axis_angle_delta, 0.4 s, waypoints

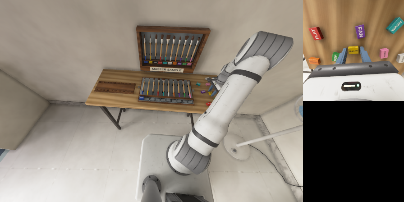R 547 -292 7, 0 0 -100, 98 20 0, 41. Base. Camera -6 155 655, 55 4 -83, 8 -100 0

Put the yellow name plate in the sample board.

position: 0.0 0.0 0.0; rotation: -0.04 1.00 0.01 0.2; gripper: 0.1
base: 0.0 0.0 0.0
